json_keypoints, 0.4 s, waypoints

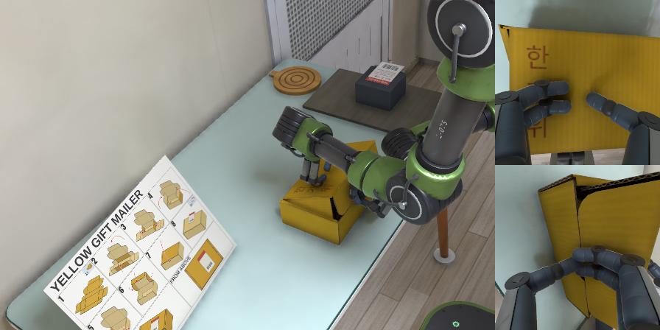R 383 27 80, 72 -2 -69, 69 -2 72, 0, tips 0 -5 128, 12 2 129, -12 3 130. L 482 20 117, -3 -9 -100, -3 -100 9, 19, tips 0 19 129, 12 -19 131, -12 -14 124. Base. Camera -109 933 1114, 51 -56 -65, -81 -57 -14
{"right": {"points": [296.0, 28.6, 162.9, 375.7, 26.7, 72.6, 389.5, 26.3, 87.0], "thumb": [0.0, -5.3, 127.6], "index": [11.5, 2.5, 129.2], "middle": [-11.5, 3.0, 129.9]}, "left": {"points": [485.1, 31.1, 236.8, 481.1, 0.8, 119.1, 482.2, 39.4, 115.6], "thumb": [0.0, 19.5, 128.8], "index": [11.5, -18.6, 130.9], "middle": [-11.5, -14.2, 124.3]}, "base": [0.0, 0.0, 0.000]}

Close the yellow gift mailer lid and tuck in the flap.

{"right": {"points": [271.9, 29.3, 183.0, 351.0, 27.2, 92.2, 364.9, 26.9, 106.5], "thumb": [0.0, -5.7, 127.9], "index": [11.5, 4.6, 130.5], "middle": [-11.5, 4.3, 130.5]}, "left": {"points": [465.9, 32.3, 198.2, 461.1, 1.8, 80.5, 461.9, 40.9, 76.9], "thumb": [0.0, 17.3, 127.8], "index": [11.5, -15.6, 129.9], "middle": [-11.5, -18.5, 130.1]}, "base": [-0.1, -0.2, 0.000]}
